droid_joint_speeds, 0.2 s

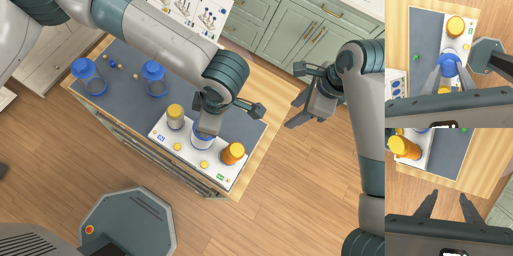R joints 90 36 -80 76 87 -100 -60, 719 -280 210, 0 0 -100, 99 17 0, 62. L joints 103 5 -99 93 103 -82 15, 549 -91 204, 0 0 -100, -95 -31 0, 42. Torso joints 796. Base. Camera 350 -139 785, 28 13 -95, 55 -83 5

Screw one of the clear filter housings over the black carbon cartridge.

[0.00, 0.00, 0.00, 0.00, 0.00, 0.00, 0.00, 0.52, -0.10, 0.01, 0.12, -0.01, -0.09, -0.12, -2.04, 0.74, -0.001, 0.000, 0.000, 0.00]
